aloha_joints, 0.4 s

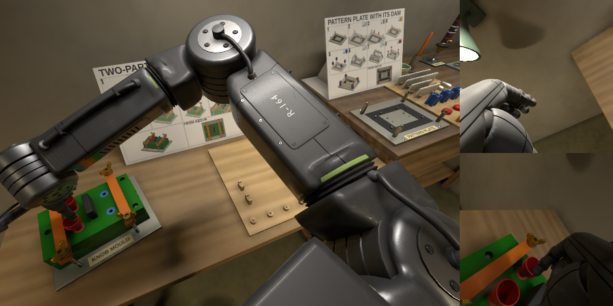R joints 107 10 -109 103 64 -65 89, 503 75 140, 0 1 -100, 97 23 0, 26, tips 13 12 105, 13 65 106, 5 36 60, -8 35 53, -18 34 47. L joints -6 119 25 110 104 -64 33, 477 344 345, 0 0 -100, -100 0 0, 81, tips 13 10 103, 18 -89 104, 3 -90 105, -11 -90 102, -24 -88 86. Torso joints 665. Base. Head -38 46. Camera 117 -47 537, 55 -43 -72, -62 -78 0
[-0.107, 2.069, 0.438, 1.914, 1.809, -1.111, 0.575, 1.00, 0.013, 0.010, 0.103, 0.018, -0.089, 0.104, 0.003, -0.090, 0.105, -0.011, -0.090, 0.102, -0.024, -0.088, 0.086, 1.867, 0.183, -1.909, 1.793, 1.113, -1.134, 1.557, 0.32, 0.013, 0.012, 0.105, 0.013, 0.065, 0.106, 0.005, 0.036, 0.060, -0.008, 0.035, 0.053, -0.018, 0.034, 0.047, 0.665, 0.000, 0.000, 0.000, -0.669, 0.797]

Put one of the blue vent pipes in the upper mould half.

[-0.107, 2.069, 0.438, 1.912, 1.809, -1.111, 0.573, 1.00, 0.013, 0.010, 0.103, 0.018, -0.089, 0.104, 0.003, -0.090, 0.105, -0.011, -0.090, 0.102, -0.024, -0.088, 0.086, 1.954, 0.571, -1.973, 2.052, 1.105, -1.073, 1.424, 0.32, 0.013, 0.013, 0.105, 0.013, 0.066, 0.106, 0.005, 0.036, 0.062, -0.008, 0.033, 0.055, -0.018, 0.034, 0.048, 0.665, 0.000, 0.000, 0.000, -0.668, 0.797]
